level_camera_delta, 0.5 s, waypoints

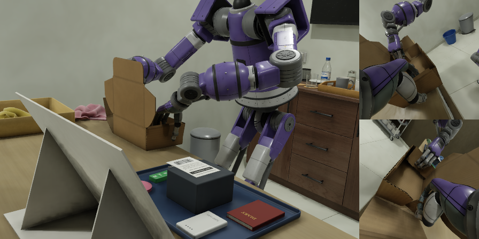R -188 371 1382, -26 96 -13, 44 -1 -90, 0, tips 17 40 105, 19 54 108, 7 45 62, -10 43 56. L -21 373 1239, -6 100 5, 60 8 -79, 52, tips 15 -22 124, 21 -89 124, 4 -89 125, -12 -86 121. Base. Camera 417, 1 25 97, 100 -4 0

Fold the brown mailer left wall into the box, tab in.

R499501499500500500500t504521484i505479484m500500500r500500500 L504509496507501503496t500497500i500500500m500500500r500500500 B500500500
